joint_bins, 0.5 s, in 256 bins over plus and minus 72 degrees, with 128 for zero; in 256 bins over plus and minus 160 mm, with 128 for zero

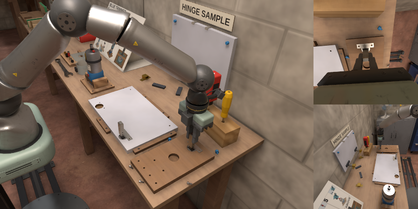R joints 40 42 4 81 -3 57 -35, 522 -364 71, 0 1 -100, 0 -100 -1, 17. Torso joints 449. Camera 90 -778 624, 46 67 -58, 83 -56 1

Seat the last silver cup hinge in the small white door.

127 121 128 133 128 130 129 0 128
